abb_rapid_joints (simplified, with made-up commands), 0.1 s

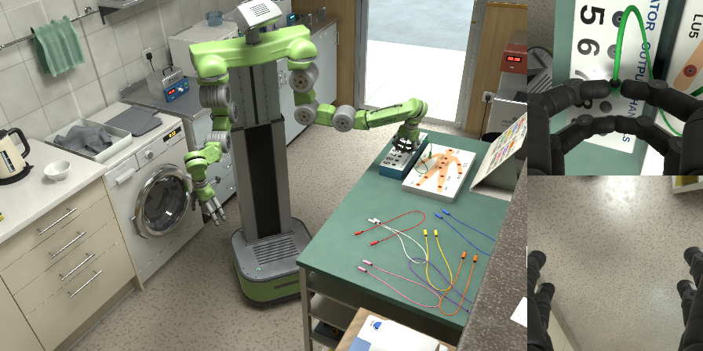R joints 26 -36 94 56 115 156 59, 398 -342 912, -2 3 -100, 87 48 0, 126, tips 18 -74 147, 18 74 147, -18 74 147, -18 -74 147. L joints 55 3 68 40 59 -165 -119, 285 593 910, -28 2 -96, 65 74 -18, 6, tips 19 11 130, 18 -11 130, -18 -5 129, -18 5 129. Torso joints 681. Base. Camera 1903 -424 2111, -80 17 -57, 27 96 -9
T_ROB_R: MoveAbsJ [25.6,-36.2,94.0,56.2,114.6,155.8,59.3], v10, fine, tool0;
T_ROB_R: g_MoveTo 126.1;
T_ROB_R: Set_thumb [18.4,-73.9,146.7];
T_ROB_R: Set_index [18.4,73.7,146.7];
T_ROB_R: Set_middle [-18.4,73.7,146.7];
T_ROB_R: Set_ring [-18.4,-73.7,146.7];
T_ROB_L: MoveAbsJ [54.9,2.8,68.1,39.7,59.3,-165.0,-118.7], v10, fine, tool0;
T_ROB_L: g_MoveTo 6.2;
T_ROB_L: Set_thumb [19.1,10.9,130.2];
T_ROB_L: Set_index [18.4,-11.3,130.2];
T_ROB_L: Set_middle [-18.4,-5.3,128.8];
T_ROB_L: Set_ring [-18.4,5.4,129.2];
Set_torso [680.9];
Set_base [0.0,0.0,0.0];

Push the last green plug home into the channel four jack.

T_ROB_R: Set_thumb [18.4,-73.8,146.7];
T_ROB_R: Set_index [18.4,73.6,146.7];
T_ROB_R: Set_middle [-18.4,73.6,146.7];
T_ROB_R: Set_ring [-18.4,-73.6,146.7];
T_ROB_L: MoveAbsJ [57.0,5.2,56.4,52.8,48.1,-163.0,-125.4], v600, fine, tool0;
T_ROB_L: g_MoveTo 0.0;
T_ROB_L: Set_thumb [18.5,1.4,124.2];
T_ROB_L: Set_index [18.4,4.5,120.3];
T_ROB_L: Set_middle [-18.4,7.2,120.9];
T_ROB_L: Set_ring [-18.4,-8.1,121.2];
